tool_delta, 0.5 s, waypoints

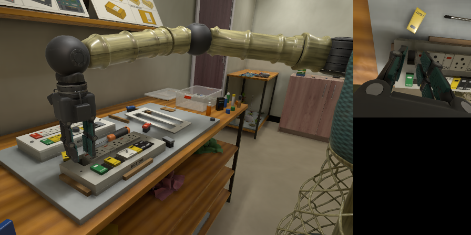R -233 273 482, 1 100 1, 69 -1 72, 31. Base. Camera 1138, 2 34 94, 100 -5 0

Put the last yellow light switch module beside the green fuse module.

R574486507501500526500 B500500500
